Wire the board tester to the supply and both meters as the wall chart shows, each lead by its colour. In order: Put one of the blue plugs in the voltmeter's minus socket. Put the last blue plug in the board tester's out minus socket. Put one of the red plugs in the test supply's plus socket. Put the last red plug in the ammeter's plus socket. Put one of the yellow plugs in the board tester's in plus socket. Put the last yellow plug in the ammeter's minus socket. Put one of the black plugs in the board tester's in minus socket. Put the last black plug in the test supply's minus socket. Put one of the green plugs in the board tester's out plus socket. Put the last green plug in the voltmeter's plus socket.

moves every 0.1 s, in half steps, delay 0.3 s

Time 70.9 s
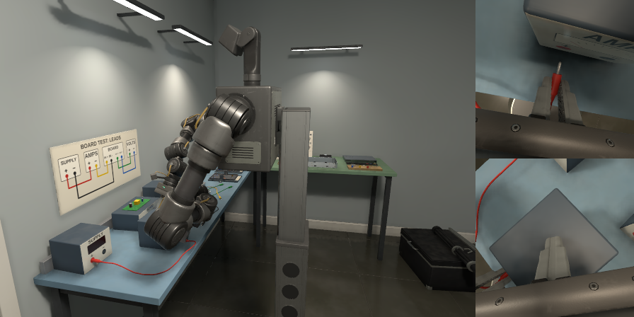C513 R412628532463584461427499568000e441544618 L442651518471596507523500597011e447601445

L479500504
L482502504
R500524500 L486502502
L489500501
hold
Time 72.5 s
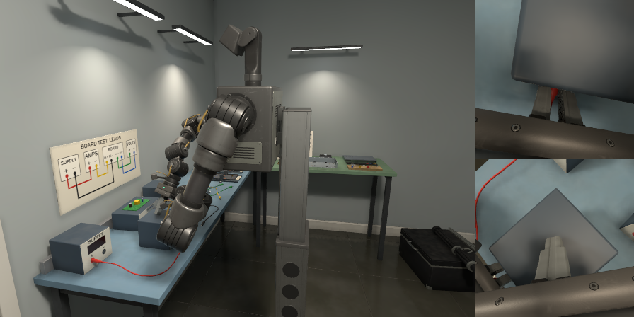C513 R412628532462584461427499569000e441545618 L434651520474596506523500597011e453604447

hold
hold
L482500504e486494502
L489500501
L494500501
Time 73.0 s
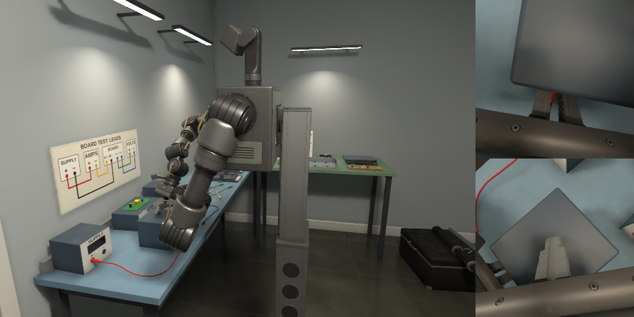C513 R412628532462584461427499569000e441545618 L434651520474596506524500597011e454604447

R500522500 L497500500502500504519
R499512502
R500498503 L497500500
R504474508502498497500
R508448519501496498510 L503496500
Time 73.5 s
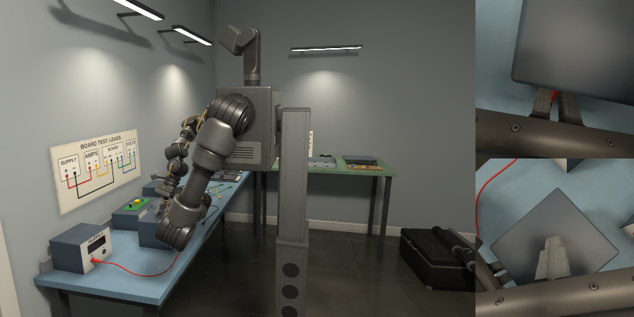C513 R412628532463584461427499568000e441544618 L434651520473596507524500597011e452604447

R525446552502488497506e514444554 L517474498500502500500
R542466586504480495508e538452585 L533452490502510501500
R551494610504474495500e563472604 L551440473502528504500
R554516620506474495500e575486606 L557438456502544507500
R557528622506472495505e582492596 L525438428506544515500
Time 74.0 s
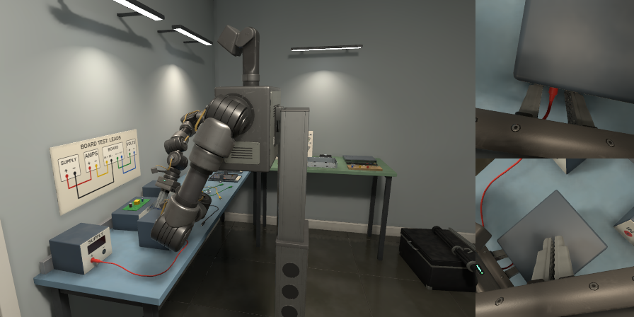C513 R415619539467586461423500564010e444535628 L435648519472596508524499597030e445600446

R558530618506472495505e584492588 L481438407512536524500e427404375
R556528614505474496500e584492578 L450440398516528528500e440386352
R553528609507474498503 L443444403519524525500e477386336
R552528613508474496500 L442446405519522522500e540402311
R554526617508474496503 L445446402519522522500e578404310
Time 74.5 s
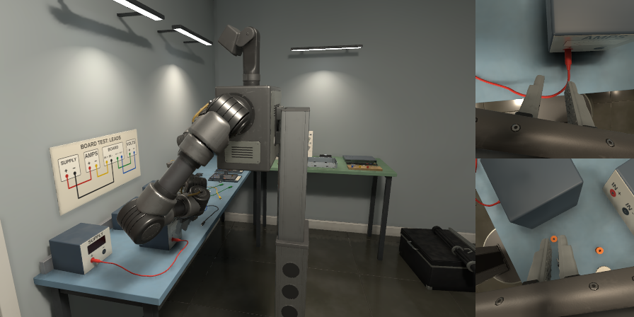C513 R428623565478588459412500547011e460533647 L441634507465591520551500586030e430585429

R551524608507476498500 L446456406513520515500e558380350
R547522597507478498500 L449468415508518509500e525364396
R538522588506480499503 L450480424502516501500e517376429
R539526596507480498500e559506525 L445492420492520494500
R545526603507478498503 L440502411485522486500
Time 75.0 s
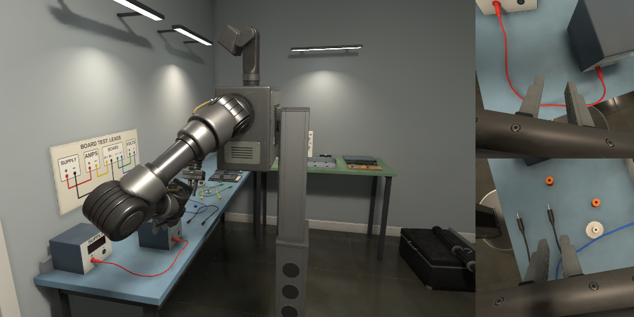C513 R442630595490591460403500525017e481529663 L425620480454578542567500574030e437551383

R553526612507476498500 L439508402479520481500
R554526617507474500500 L442512405476518479500
R554528620508472499500 L446512416475516480500
R553528622508472499505e547506511 L451510429477514484500
R550526615508474499500 L460508447481512488500
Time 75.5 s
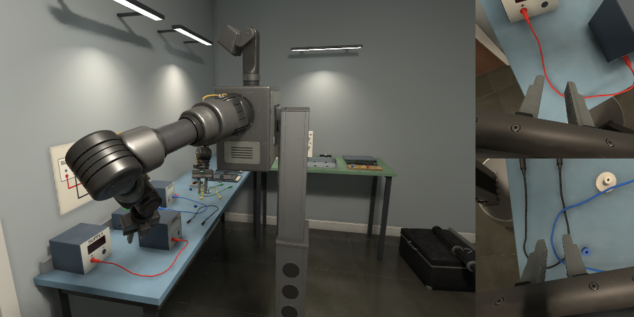C513 R452635618498593464400501508023e493529668 L413619461466584542578499563030e441532374

R548524605507476500500 L471506462486510492500
R542522590507480500500 L484504478491506495500
R535518575504484501500e516508502 L493502490
R526512558504488501500e516512502
R519510545504490501503
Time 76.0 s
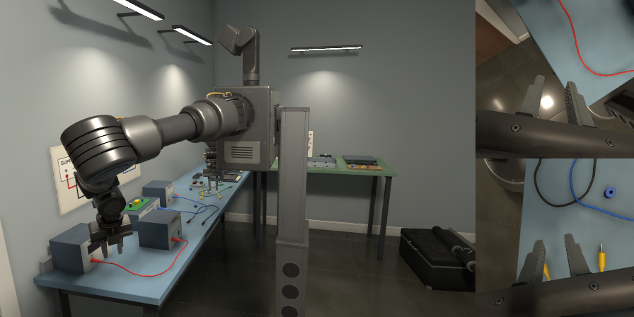C513 R464642647506595470401501485028e503530670 L403621445482594530584499554030e439526374

R512506527503494500500
hold
hold
hold
hold
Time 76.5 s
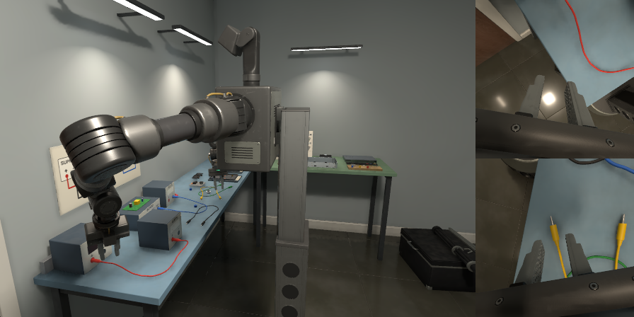C513 R471645661508596473403501475031e506532671 L402622443483594529585499553030e438526375

hold
L500500500
hold
hold
L502500501
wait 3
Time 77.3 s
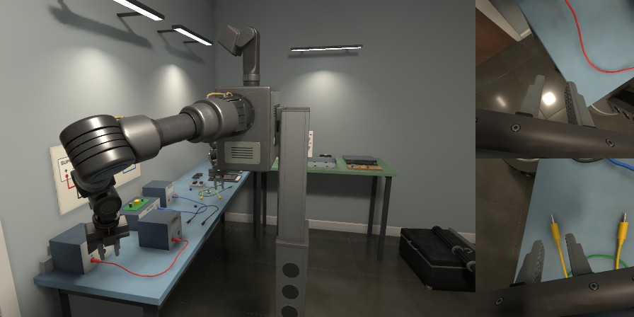C513 R471645661508596474403501475031e506532671 L402622443483594529585499553030e438526375

R501516498499498502497
R501534496499496502496
R501544496497496500500
R501544496
R501538496499500502500
R502532494
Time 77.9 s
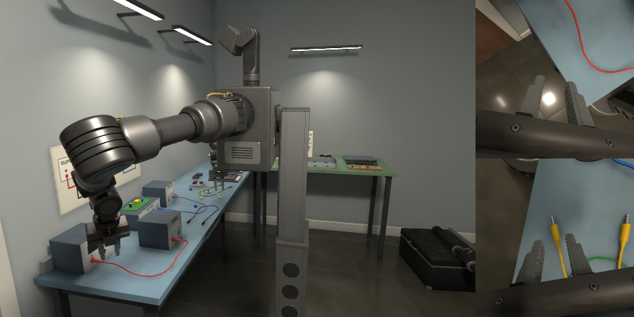C513 R471649660508596473404501473027e504535670 L402622443483594529585499553030e438526375

R502524497 L501500498
R502516497
R500508497
hold
hold
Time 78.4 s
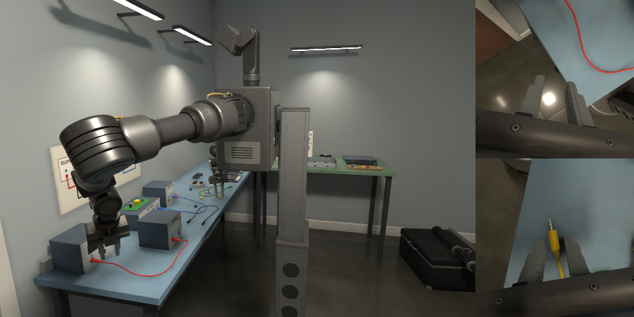C513 R471658659508596472404500473027e501540668 L402622443483594529585499553030e438526375

R502500501500500500473
hold
hold
hold
hold
hold
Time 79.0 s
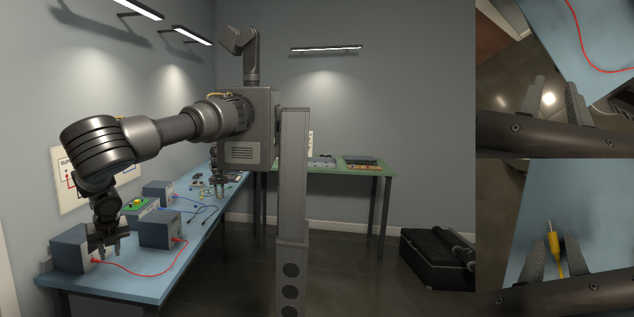C513 R471658659508596472404500473017e501540668 L402622443483594529585499553030e438526375

hold
hold
R500470500
R497438500
R486404505497504500500
R477388507494508498500e522440514
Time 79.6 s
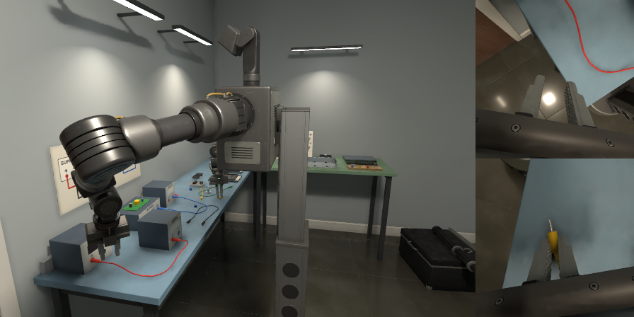C513 R471657659508596472404500473011e502539669 L402622443483594529585499553030e438526375

R456384514490514497500 Le496492502
R439386521488518496500
R422392526485522496500
R415396528482526497500
R414394530481530498500
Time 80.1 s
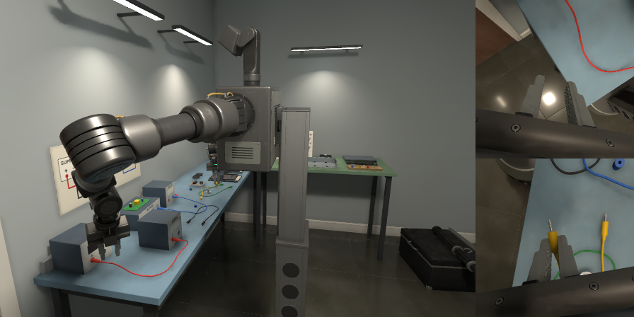C513 R465633661506594468402499480011e507528671 L402622443483594529585499553030e438525375

R418390528483532499500
R425388525484534501500
R430384525487538500500e461448488
R438380525489542501500e481438493
R443376524490544503500e495438494
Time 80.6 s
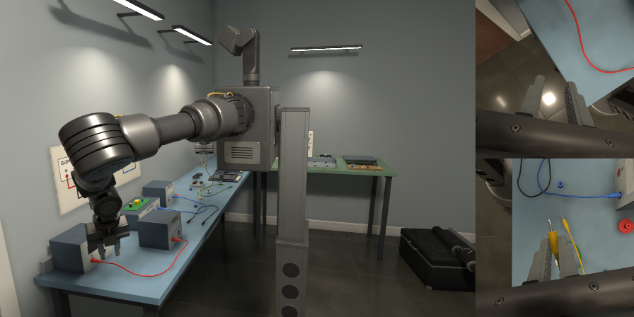C513 R444604669496588453400500507011e494518669 L402622443483594529585499553030e437525375

R447374522489544504500e504440495
R450372519488544506500e511444496
R458368508484540508500e530444500
R471368495481536511500e549452505
R486366479478528516500e570466511
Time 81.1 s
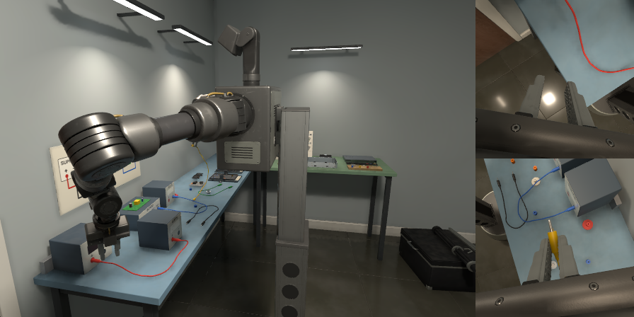C513 R429573675476583450410500543011e493503667 L402622443483594529585499553030e437525375

R496364466475524519500e580482514
R502366461474520520500e587494514
R503368460474518520500e581504512
R505368458474518520500
R503368460476518522500
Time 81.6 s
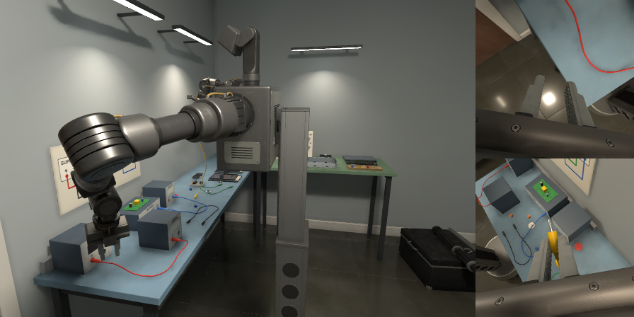C513 R425543671455571445422499563011e505496669 L402622443483594529585499553030e437525375

R504374462477518523500
R504388468480516523500
R504406472484512518500
R504422478486510515500
R501440483490508513500
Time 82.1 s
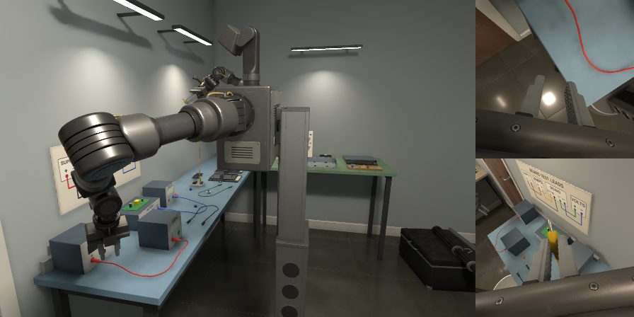C513 R426511661435549442433500575011e523499671 L402622443483594529585499553030e437525375

R500456487493506510500
R500476493
hold
R500498500
hold
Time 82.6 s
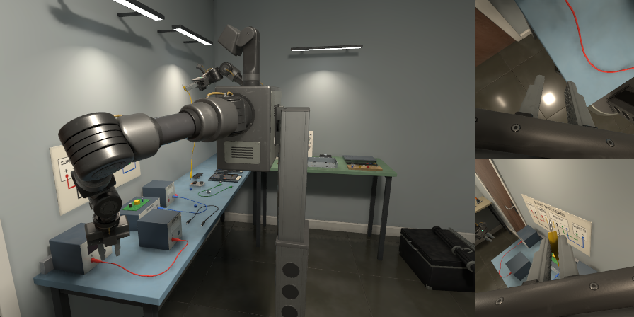C513 R427495656426536443439500579011e529503672 L402622443483594529585499553030e437525375

hold
hold
hold
hold
hold
